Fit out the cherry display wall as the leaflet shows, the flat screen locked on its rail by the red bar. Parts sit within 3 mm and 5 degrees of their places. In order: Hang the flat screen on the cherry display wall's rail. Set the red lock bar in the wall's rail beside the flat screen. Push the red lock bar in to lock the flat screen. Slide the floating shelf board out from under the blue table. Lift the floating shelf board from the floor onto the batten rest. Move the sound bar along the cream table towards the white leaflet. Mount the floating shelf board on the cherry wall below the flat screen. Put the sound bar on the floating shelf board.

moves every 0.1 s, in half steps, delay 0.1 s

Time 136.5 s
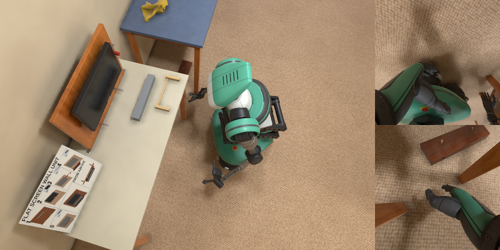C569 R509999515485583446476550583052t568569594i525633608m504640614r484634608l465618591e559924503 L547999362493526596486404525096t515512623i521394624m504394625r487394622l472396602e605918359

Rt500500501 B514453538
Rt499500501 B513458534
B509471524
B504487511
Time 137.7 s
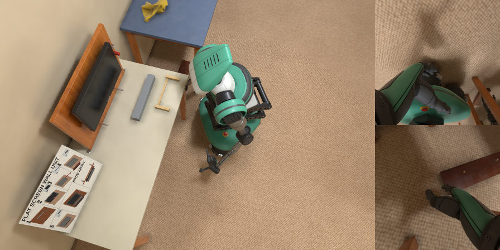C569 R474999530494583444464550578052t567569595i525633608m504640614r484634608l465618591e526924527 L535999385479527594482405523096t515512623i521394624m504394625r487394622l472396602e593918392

hold
hold
Rt501500500
hold
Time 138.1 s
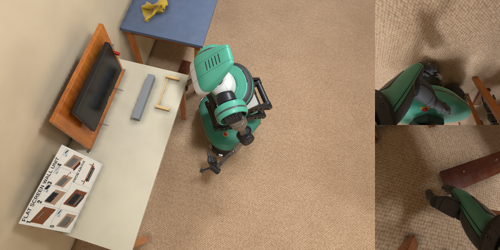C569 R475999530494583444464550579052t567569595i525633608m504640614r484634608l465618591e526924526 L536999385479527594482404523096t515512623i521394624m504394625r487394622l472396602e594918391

hold
hold
B502497500
B510489500
B520477500
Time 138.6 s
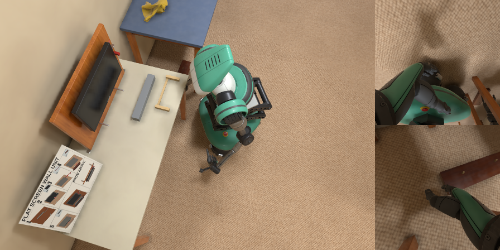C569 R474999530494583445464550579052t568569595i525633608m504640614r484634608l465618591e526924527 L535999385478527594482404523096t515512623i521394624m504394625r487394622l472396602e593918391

B526469499
B525469499
B518479500
hold
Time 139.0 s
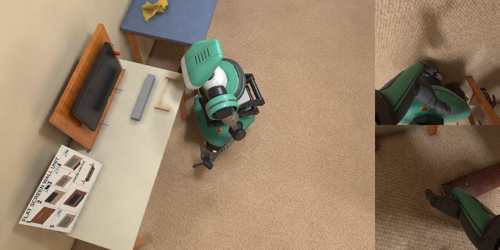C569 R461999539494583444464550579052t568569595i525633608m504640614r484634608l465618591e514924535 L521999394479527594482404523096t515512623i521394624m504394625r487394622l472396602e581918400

hold
hold
hold
hold
